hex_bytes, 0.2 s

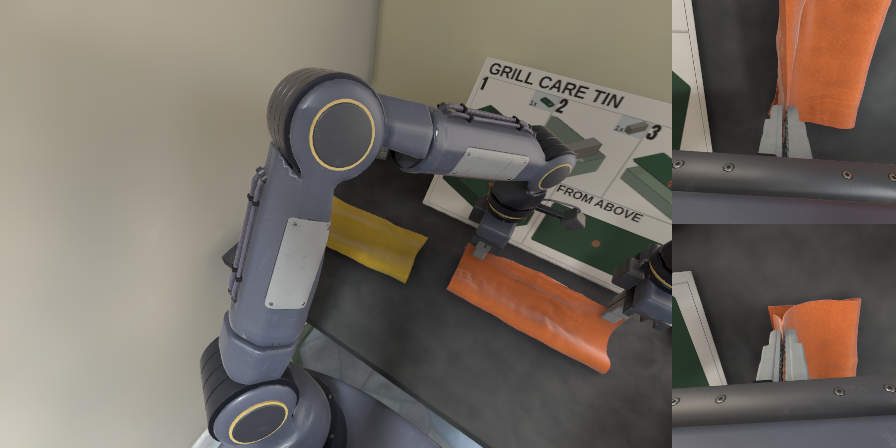R 455 506 227, 2 100 3, -57 3 -82, 3. L 274 506 352, 2 100 2, -57 3 -82, 3. Base. Head 35 50. Camera 1380, 0 77 64, 100 0 0

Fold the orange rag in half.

7FF7E19278077F5800F587FD7E7921800800800F33800800800800800
